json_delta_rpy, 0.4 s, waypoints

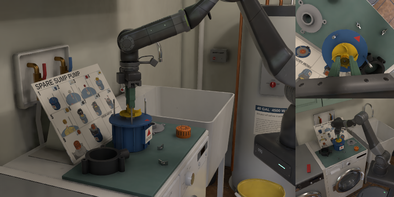R 611 -224 175, 0 0 -100, -10 99 0, 22. Camera 855 976 530, -24 -93 -27, -97 25 -1

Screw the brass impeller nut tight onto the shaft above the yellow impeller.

{"arm": {"position": {"x": 0.8, "y": 0.2, "z": -0.4}, "rotation": {"roll": 0.0, "pitch": 0.1, "yaw": -10.0}, "grip": 0.34}}
